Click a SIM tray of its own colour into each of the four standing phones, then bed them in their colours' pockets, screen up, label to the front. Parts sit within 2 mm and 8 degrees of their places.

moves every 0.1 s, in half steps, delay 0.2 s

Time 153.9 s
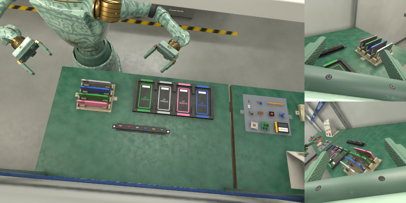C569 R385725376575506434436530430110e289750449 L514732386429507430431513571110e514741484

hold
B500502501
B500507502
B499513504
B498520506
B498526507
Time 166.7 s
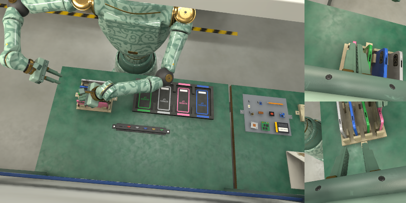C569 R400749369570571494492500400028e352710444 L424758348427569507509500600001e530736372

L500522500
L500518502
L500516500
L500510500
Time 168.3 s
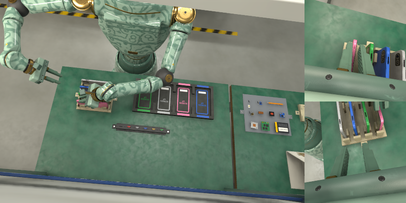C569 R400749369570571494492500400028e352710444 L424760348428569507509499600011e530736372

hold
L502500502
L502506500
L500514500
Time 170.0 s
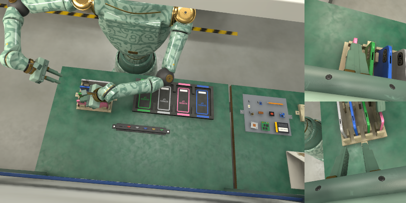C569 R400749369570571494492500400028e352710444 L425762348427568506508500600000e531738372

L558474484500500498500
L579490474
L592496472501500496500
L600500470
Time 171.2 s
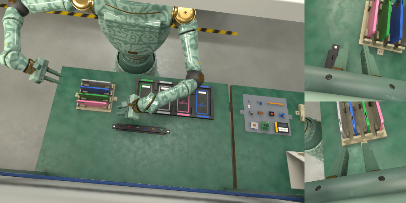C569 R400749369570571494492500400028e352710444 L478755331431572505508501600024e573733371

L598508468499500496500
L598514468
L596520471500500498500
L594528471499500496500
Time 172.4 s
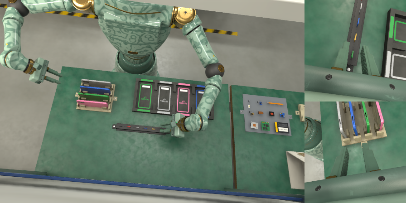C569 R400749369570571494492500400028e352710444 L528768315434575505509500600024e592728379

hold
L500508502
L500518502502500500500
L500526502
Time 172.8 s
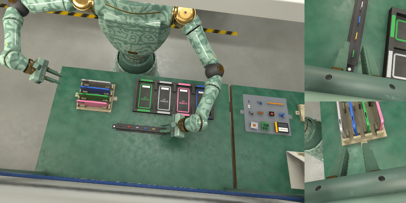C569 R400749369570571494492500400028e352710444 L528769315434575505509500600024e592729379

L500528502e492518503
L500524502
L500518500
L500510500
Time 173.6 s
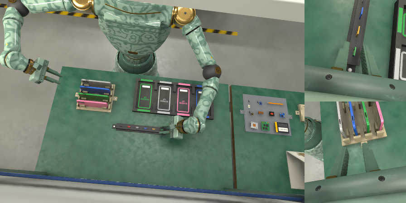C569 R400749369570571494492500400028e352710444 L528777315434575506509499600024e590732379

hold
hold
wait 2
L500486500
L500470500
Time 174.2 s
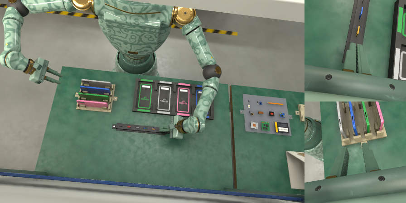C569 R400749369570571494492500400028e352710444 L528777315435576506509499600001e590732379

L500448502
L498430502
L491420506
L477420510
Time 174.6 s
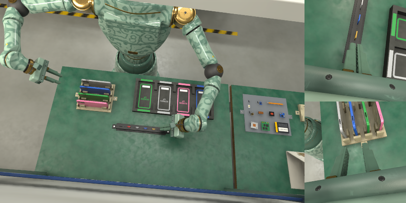C569 R400749369570571494492500400028e352710444 L528766315435576506509500600001e592728378

L455432520
L434450528
L419476535
L409492538
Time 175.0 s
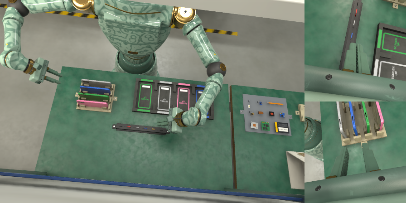C569 R400749369570571494492500400028e352710444 L521752318435576506508500600001e592723377

L406498541
L404500541e459526487
L406500541
L405500539
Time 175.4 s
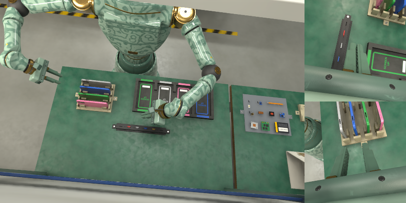C569 R400749369570571494492500400028e352710444 L500750327435576506509500600001e586726374

L404500541
L406500541
L406500541
L406500541
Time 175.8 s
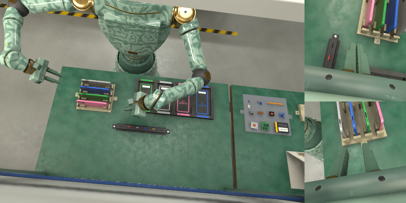C569 R400749369570571494492500400028e352710444 L479751336435576506509500600001e575730370

L404500541e425512491
L406500541
L406500541
L406498541
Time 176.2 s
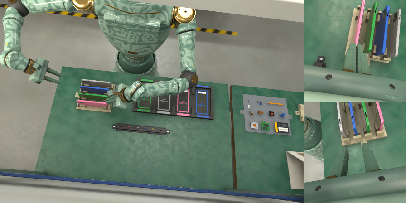C569 R400749369570571494492500400028e352710444 L457751345435576506509499600001e559731367

L406498541
L409500538
L425502534
L442504527
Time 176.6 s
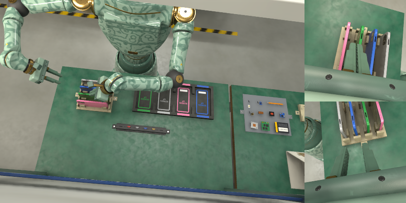C569 R400749369570571494492500400028e352710444 L433751355435576506509500600001e537730368

L468514514e470510513
L487524504e488520512
L498524500
L502518500
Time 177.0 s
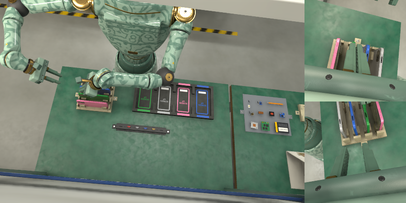C569 R400749369570571494492500400028e352710444 L425754359435576506509500600001e529732370

L502512502
L500508502
hold
L500502500
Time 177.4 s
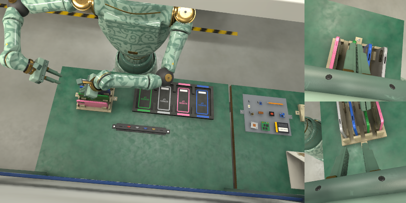C569 R400749369570571494492500400028e352710444 L425757359435575506509500600001e529734371

hold
hold
L500504502
L500508502
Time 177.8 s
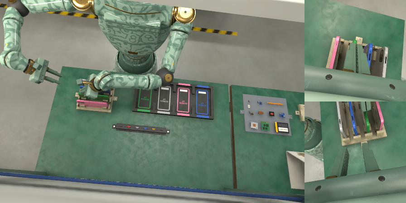C569 R400749369570571494492500400028e352710444 L425758358435575506509500600001e529734371

L500514500
L500516500
L500514502
L500512502
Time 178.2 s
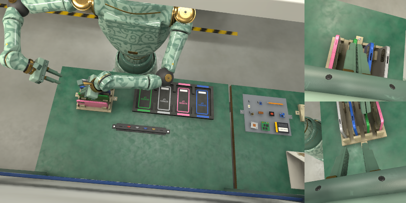C569 R400749369570571494492500400028e352710444 L425760359435575506509500600001e530735371

L500506500
L500500500500500500511
hold
hold
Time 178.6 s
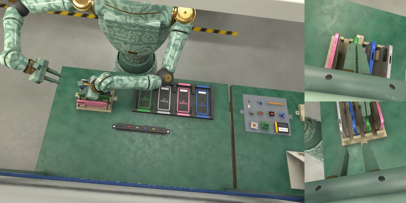C569 R400749369570571494492500400028e352710444 L425762359435575506509500600012e530736372

L500492500
L500486500500500500488
L500488502
hold
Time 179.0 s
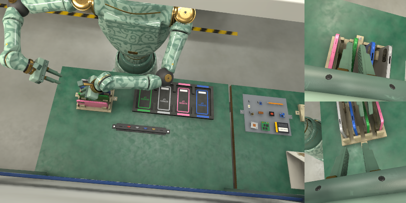C569 R400749369570571494492500400028e352710444 L425761358435575506509500600010e530735371

hold
L502500500
L502506500
L500514502
L500520502
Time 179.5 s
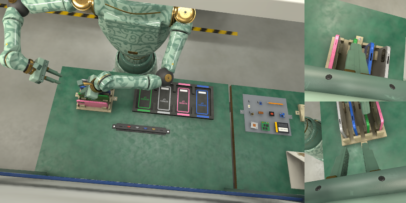C569 R400749369570571494492500400028e352710444 L425760358435575506509500600000e530735371

L500524500
L500526500
L500532500
hold
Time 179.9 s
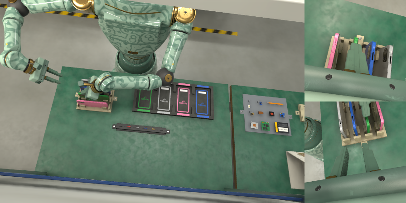C569 R400749369570571494492500400028e352710444 L425762359433574505509501600000e530737372

hold
hold
L500520500
L502504500501500494524
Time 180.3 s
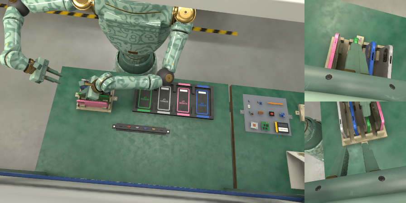C569 R400749369570571494492500400028e352710444 L425762359433574505509501600000e531737372

L506478497
L515454493
L538454483500500500500
L562474471e551496489
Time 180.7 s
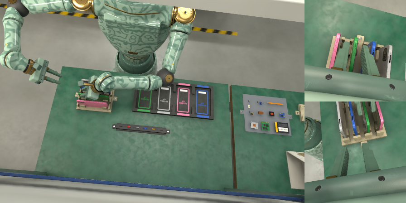C569 R400749369570571494492500400028e352710444 L426758358434575506509500600024e531734370

L582490459e568506492
L593498453500500502500
L597500452
L597498452
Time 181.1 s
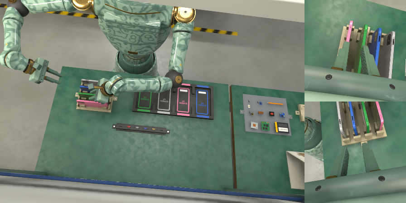C569 R400749369570571494492500400028e352710444 L443755349434575505508500600024e546734368

L595498453
L597500452500500502500
L597500452
L597500450
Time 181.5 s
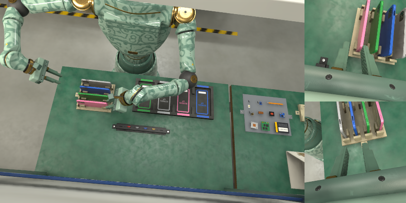C569 R400749369570571494492500400028e352710444 L465755338433574506508500600024e563733369

L595508453500500502500e553496513
L595516453e547502516
L593528453
L588536456
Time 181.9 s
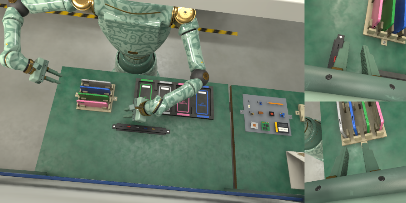C569 R400749369570571494492500400028e352710444 L484756328432573506508500600024e573732371

L579540462500500500500
L563538468
L539534481500500500500
L517528493
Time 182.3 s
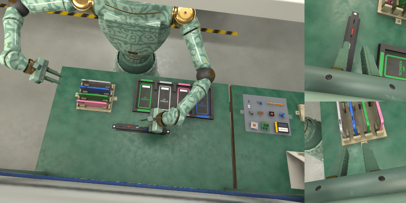C569 R400749369570571494492500400028e352710444 L504765318432573506508500600024e582732374

L506516499
hold
hold
hold
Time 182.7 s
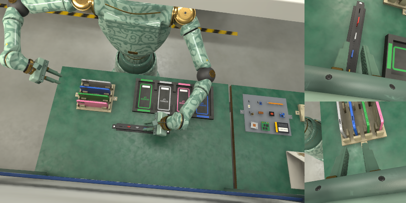C569 R400749369570571494492500400028e352710444 L506769317432573506508500600024e582733375

L498508500
L498518500
L500524500
L500526500
L500524502
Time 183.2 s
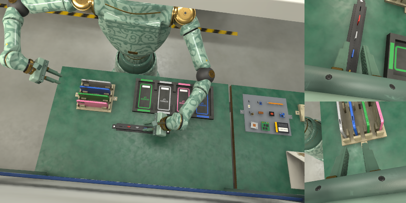C569 R400749369570571494492500400028e352710444 L506772317432573506508500600024e581734375

L500518502
L500508500
L500502500
hold
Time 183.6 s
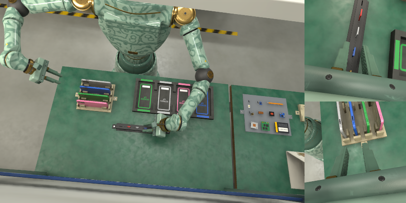C569 R400749369570571494492500400028e352710444 L506776317432573506508500600024e581736376

L500500502500500500476
hold
hold
hold
hold
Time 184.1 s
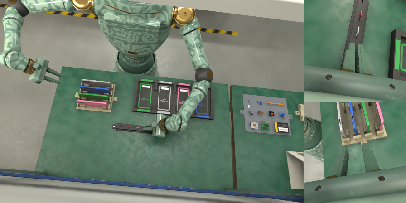C569 R400749369570571494492500400028e352710444 L506777317432573506508500600001e581736376

hold
L500484500
L500468500
L500444502
L499426504
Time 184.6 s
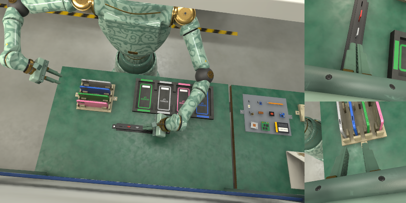C569 R400749369570571494492500400028e352710444 L506774317432573506508500600001e581736376

L488416510
L473420519
L451438531e488490490
L431458545e478506492
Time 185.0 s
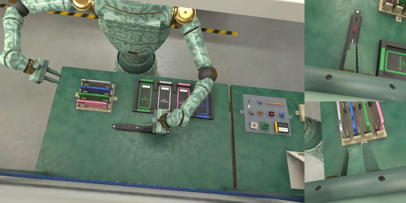C569 R400749369570571494492500400028e352710444 L504758318432573506508500600001e583729374

L418480553
L410494556
L409500559
L409500559
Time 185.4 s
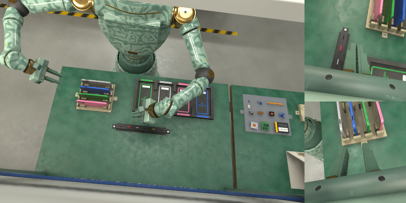C569 R400749369570571494492500400028e352710444 L488751328432573506508500600001e579729372

L409502559
L409500559
L411500558
L409500561e430514496
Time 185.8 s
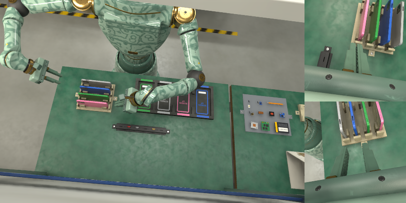C569 R400749369570571494492500400028e352710444 L465751343432573506508500600001e565733369

L409500559e425512499
L409500559e425506501
L411500558500500500500e423504503
L415500558
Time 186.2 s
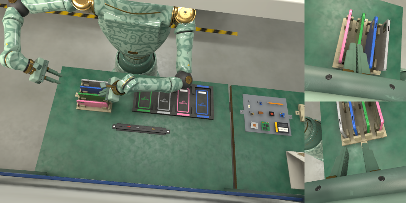C569 R400749369570571494492500400028e352710444 L445751356432573506509500600001e549735369

L424500550
L440504539
L464514525
L484522513
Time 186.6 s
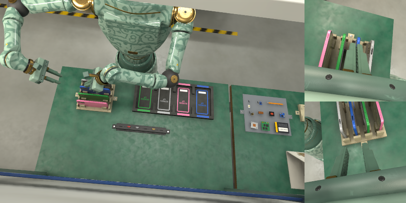C569 R400749369570571494492500400028e352710444 L429752366432573506509500600001e536735370

L497522505
L500520500
L500514500
L502510500
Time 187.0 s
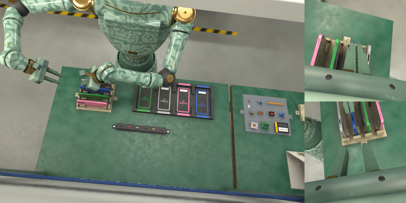C569 R400749369570571494492500400028e352710444 L426757368432573506509500600001e532738372

hold
hold
L500498502
hold
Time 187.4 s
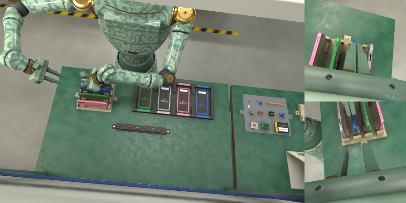C569 R400749369570571494492500400028e352710444 L426758368432573506509500600001e533738372

hold
L500502500
L500508500
L500512502
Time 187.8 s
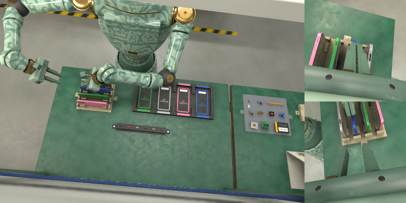C569 R400749369570571494492500400028e352710444 L426758368432573506509500600001e533738372

L500514502
L502512500
L502510500
hold
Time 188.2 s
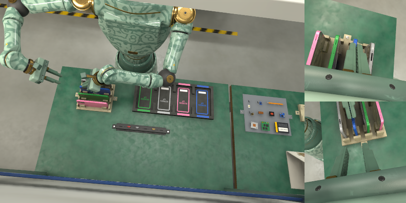C569 R400749369570571494492500400028e352710444 L426761369432573506509500600001e533740373

L500500502500500500511
hold
hold
L500500500
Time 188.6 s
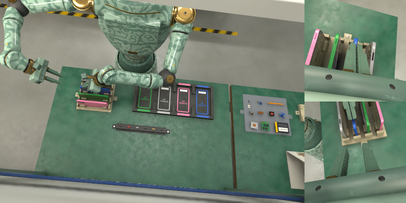C569 R400749369570571494492500400028e352710444 L426762368432573506509500600012e533740373

L500498500
L500492502
L502486502500500500488
L502488502
hold
